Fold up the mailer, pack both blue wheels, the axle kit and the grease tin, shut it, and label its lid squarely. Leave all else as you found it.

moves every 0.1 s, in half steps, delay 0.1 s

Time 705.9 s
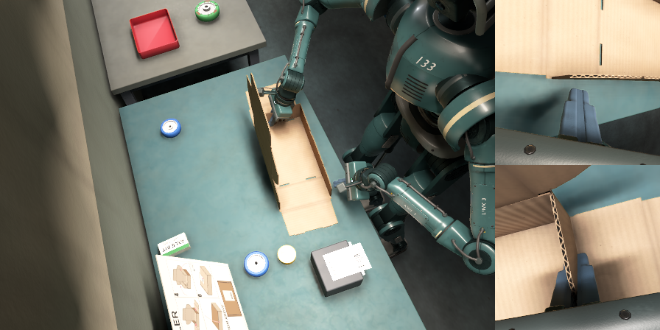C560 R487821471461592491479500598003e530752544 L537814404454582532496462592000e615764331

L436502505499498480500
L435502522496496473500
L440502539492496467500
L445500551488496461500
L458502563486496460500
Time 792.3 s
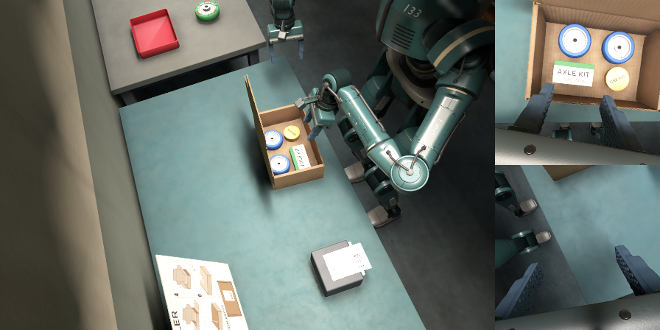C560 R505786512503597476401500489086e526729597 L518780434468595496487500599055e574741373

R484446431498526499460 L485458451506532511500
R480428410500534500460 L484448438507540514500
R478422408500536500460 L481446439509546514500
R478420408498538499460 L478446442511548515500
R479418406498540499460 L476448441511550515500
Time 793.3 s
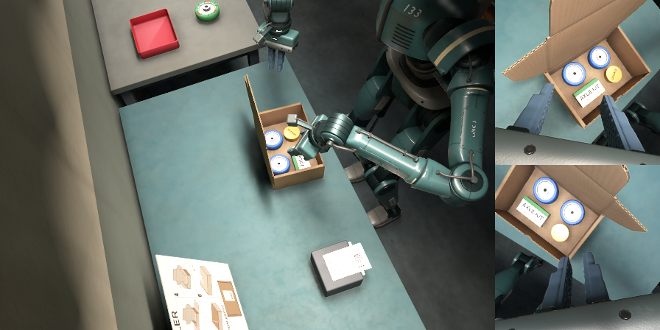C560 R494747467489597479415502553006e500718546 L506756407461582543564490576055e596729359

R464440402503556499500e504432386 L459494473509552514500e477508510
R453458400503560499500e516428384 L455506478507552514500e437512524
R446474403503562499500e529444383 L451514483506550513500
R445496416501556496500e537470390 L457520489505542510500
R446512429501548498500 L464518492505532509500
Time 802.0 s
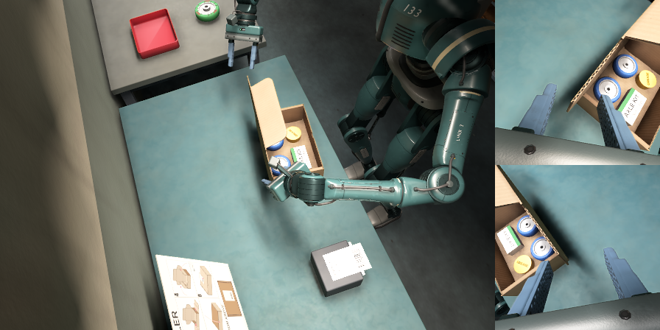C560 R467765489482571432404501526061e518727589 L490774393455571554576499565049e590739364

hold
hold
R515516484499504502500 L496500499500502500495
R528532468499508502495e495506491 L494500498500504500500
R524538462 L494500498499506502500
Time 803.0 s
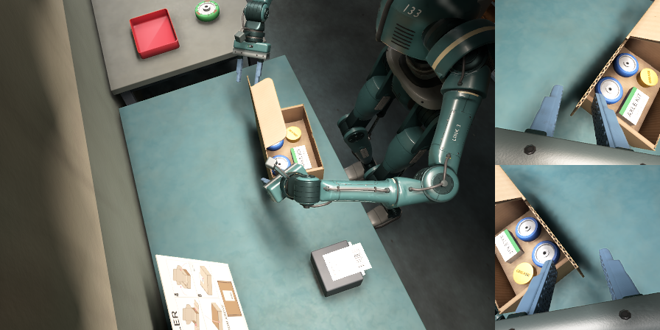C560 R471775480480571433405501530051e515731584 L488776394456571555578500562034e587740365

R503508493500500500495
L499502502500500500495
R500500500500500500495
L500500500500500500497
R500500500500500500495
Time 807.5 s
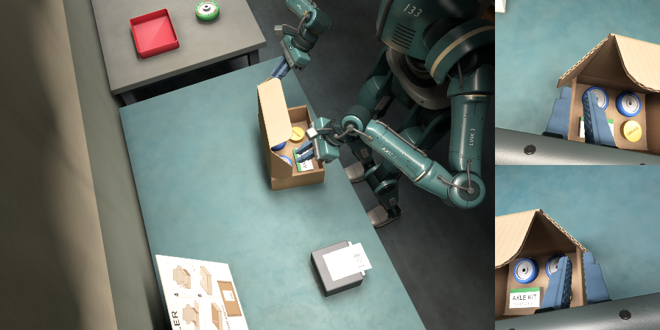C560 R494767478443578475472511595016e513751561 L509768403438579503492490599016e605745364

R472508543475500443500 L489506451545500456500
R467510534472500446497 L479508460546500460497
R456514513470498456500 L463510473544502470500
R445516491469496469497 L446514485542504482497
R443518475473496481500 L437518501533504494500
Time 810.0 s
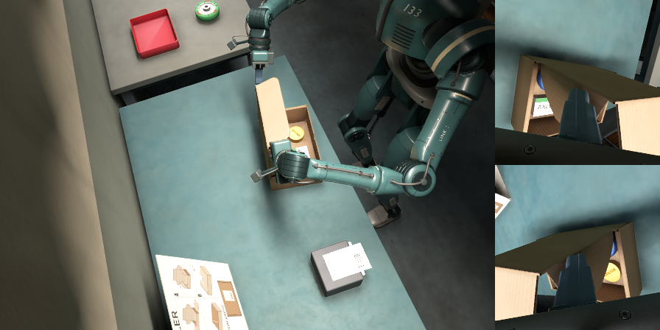C560 R481772468491579439490560579000e518756564 L491773407474578556488439579000e578748374

hold
R510502491497500501500 L503502508
R516504491496502500500 L511506511502502501500
R528506494 L523508511
R541510495 L535512514
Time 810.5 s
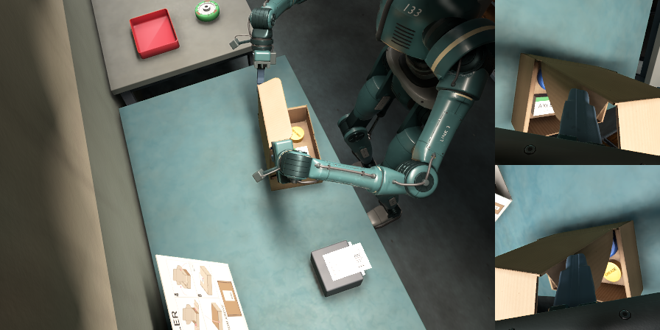C560 R483772469490578439490561579000e519757566 L494773407473578556488440579000e581749373

R549514496e511508515 L544516515
R555518498 L549522517
R555522496 L549528517e546508486
R553526497 L547532517
R551530496 L545536516
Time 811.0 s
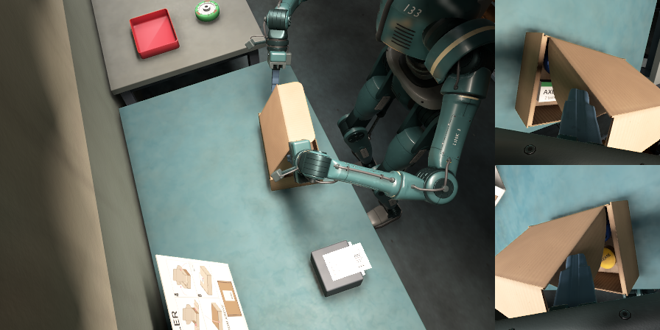C560 R495776470489578439490560579000e522759570 L505777409473578556488440579000e591751370

R549534496 L544540515
R546538497 L541544516
R543542495 L536546517
R536544495 L531548514
R532544495 L525548512
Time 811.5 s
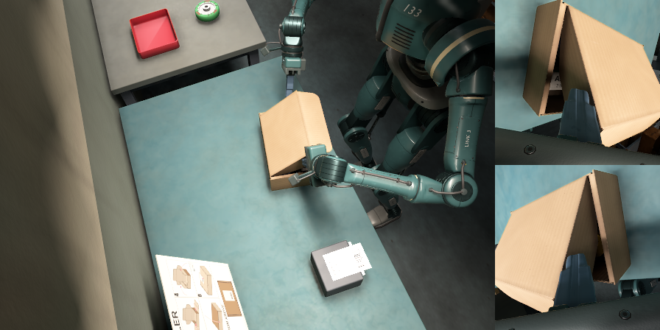C560 R506788472489579439490560579000e530764575 L516789410473578556488440579000e605754368

R520528493 L515532510503504499500
hold
R505502493
hold
R504498495
R505488498499500497500 L497488503
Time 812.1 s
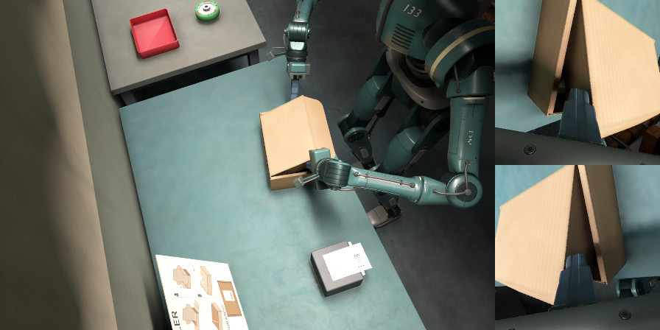C560 R508791472490579439490560579000e533765576 L518792411474578556489440579000e606754368

R502474505498502499500 L494474493501504498500
R490466520 L489466479
R482462534500500500500 L481464462
R501440537511502500500 L455468461493502497500
R528416526522504500500 L431472473485502494500
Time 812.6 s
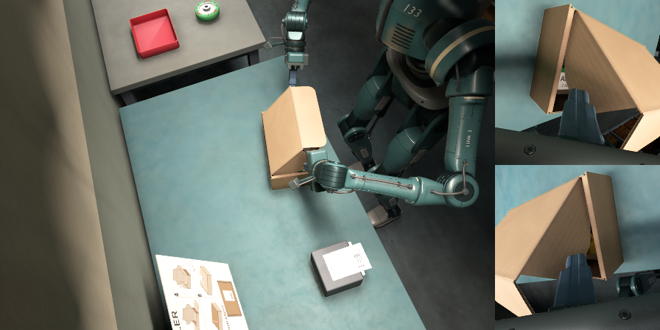C560 R507783477489579440492560580000e531762579 L514785405476579557490440579000e603752367

R539406505527504502500 L416476499480502490500
R540408479529502503500 L415482525482504486500
R539420444527498502500e407440364 L421490553484508485500
R533436416525498503500e409404361 L431496572487508484500
R526462403518498503500e433396375 L450504583490508487500
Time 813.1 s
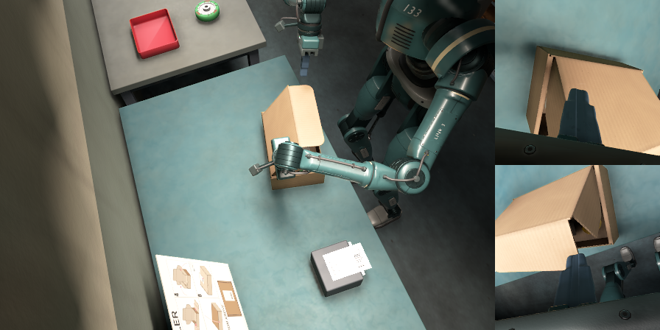C560 R517760471488591460491539592000e513752559 L493780411488588545488454588000e575748376

R521484399512498503500e461410392 L468510586495506491500
R513502406506498502500e486448411 L488514579497502497500
R508514415e502482423 L500512571
R505516438 L504510549
R503510460 L503506531
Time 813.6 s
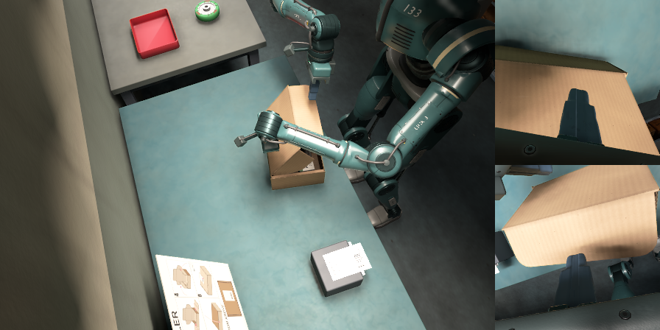C560 R521758446486594469490530595000e503733530 L488783432495591542489458590000e561748388

R502506479 L502504518
hold
hold
hold
R513526501500502500500 L514514501500502500500
R528552500500504500500 L529526503500504500500
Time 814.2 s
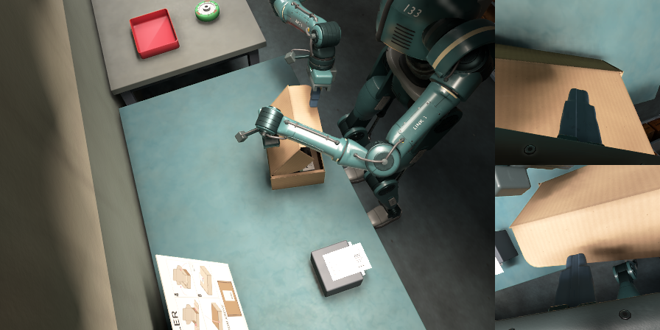C560 R522759442486594468490531595000e504734526 L488784435495591542489458590000e561749390

R537566499500504500500 L531526504500504500500
R539572500 L527520502
R531578504 L523518502
R518582503 L521518502501500498500
R502576501e510530517 L516516502
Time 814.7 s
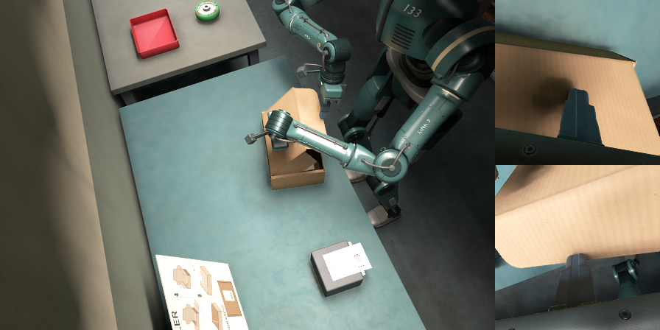C560 R531779443485594469492531595000e509746527 L495790436495591542491458590000e567754387

R487566499e508522518 L513514501
R477552498e504514517 L508512501
R475540499 L506510500
R477532499500500500500 L506510500
R481526499 L506510500
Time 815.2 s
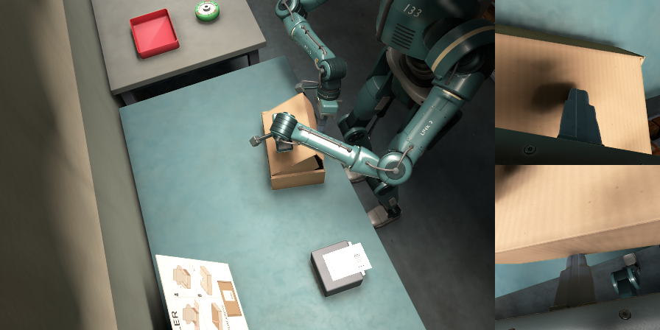C560 R527795442485594468492531595000e511751531 L498793436496591542491458590000e569755386

R487522499 L506512500
R496518499 L506514500
R501512498 L506516500
R506504500 L506518500
R516498502 L506518500
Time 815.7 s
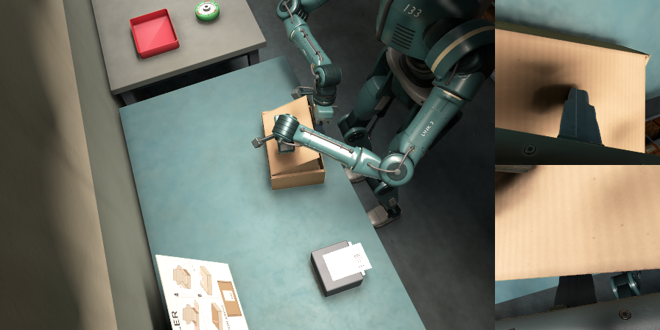C560 R525799442485594468492531595000e512752531 L499795436496591542491458590000e571757386

R526492504 L504518500
R534484511 L504520500
R541480522 L504520500
R534478533 L503520499
R525478536e492494520 L500520500
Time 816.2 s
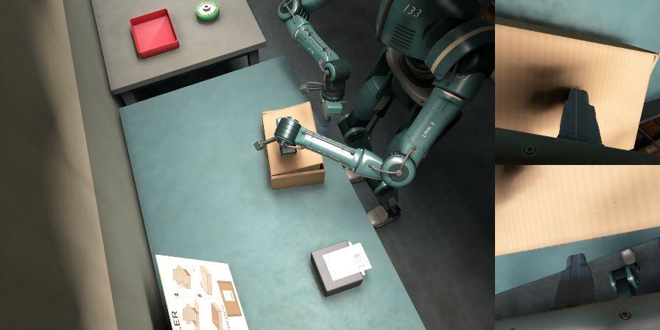C560 R534796446485594468492531595000e512753532 L501799437496591542491458590000e572758386

R518478535e492490520 L500522500
R516480534 L498520499
R512482535 L498518499
R505482536 L498516499
R501484535
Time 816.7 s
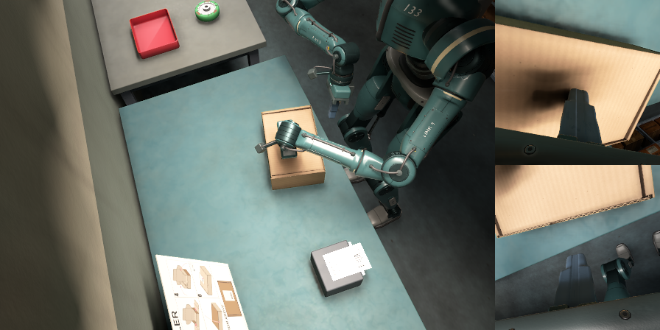C560 R538790456485594468492531595000e511752539 L501803437496591542491458590000e573759387

R499486530
R499492519
hold
hold
R499500497
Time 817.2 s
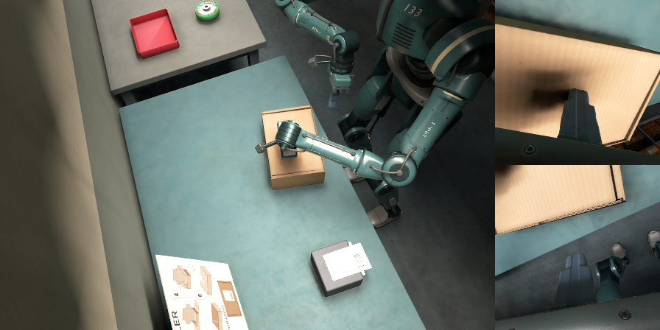C560 R539788461485594468492531595000e510751542 L501803437496591542491458590000e573759387

hold
hold
hold
R496500499
hold
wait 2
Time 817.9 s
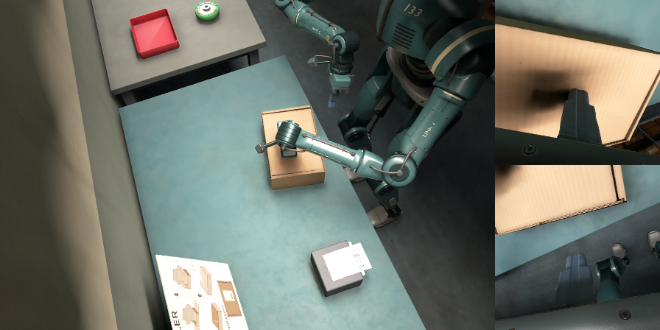C560 R538788461485594468492531595000e510751542 L501803437496591542491458590000e573759387

R485500511501490496533 L498492499
R473502524504482491500 L499468497
R470500527504482491500 L506440491503496503500
R476498523503482493500 L517428479507492505526
R475500520503482493500 L537440456514486508500e557486447
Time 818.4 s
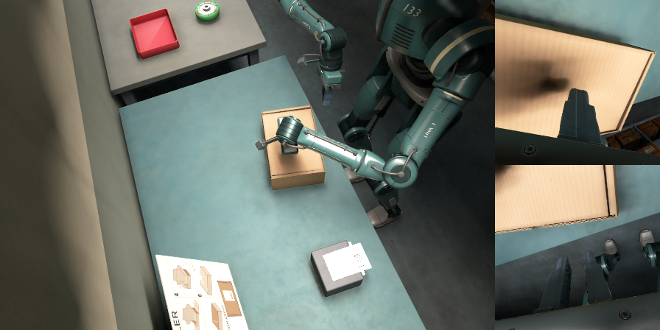C560 R533787466495595469481530594027e509747552 L502792434493590544489456589001e575757383

R472502523504480491500 L551462436522480511500
R469500529504478491500 L566482419526474515500
R469498529504478491500 L574494411529470518500
R467498530504478489500 L576500405531468519500
R467500530506478490500 L574502405531468519500e659442462
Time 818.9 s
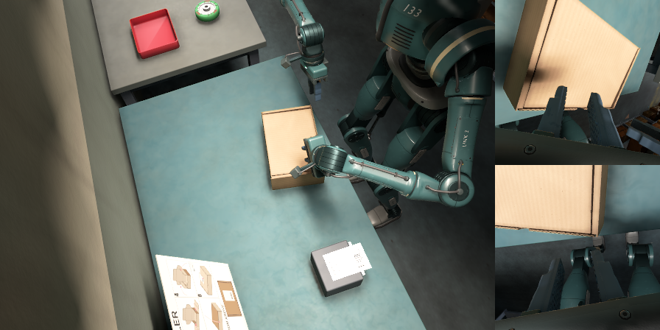C560 R524787473510596472466530589033e509742563 L520787412468574559476433571026e611753367

R471502525505480493500 L566504414527472519500
R477500521502484494500 L555506425524476516500
R482500519502486494500 L549508436521478513500
R483500517504488495500 L547512435520476514500
R483500515504490495500 L546514432520476514500
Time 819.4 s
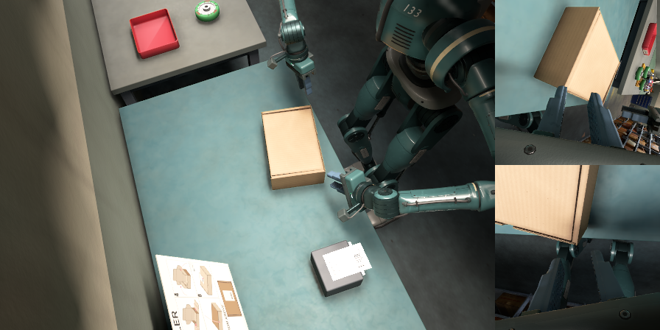C560 R518787479519595477455530584033e509740566 L534787393445556562474418551026e635740363

R484500513502490494500 L548514428522476515500
R483500515502488494500 L555520414525470518500
R483500515502488494500 L560528401528466522500
R486500514501490496500 L562538391530462523500
R487500510501494498500 L558544392530462523500e500590571
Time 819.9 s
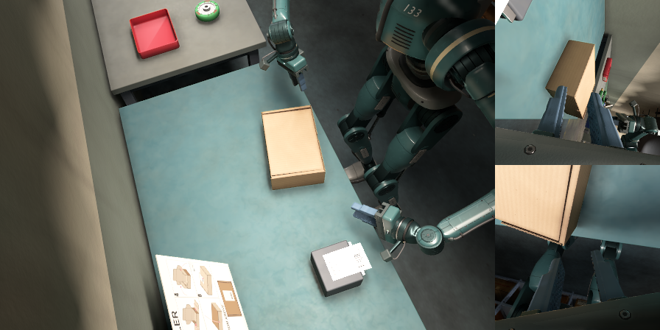C560 R514787483526595481448531580033e509738568 L549793369421531553479405524026e651748375

R491500507501496498500 L550548401526464521500e475586559
R493500506503496499500 L539546417523470518500e458572541
L526536439518478514500e457548522
L513526462512486509500
L505514483
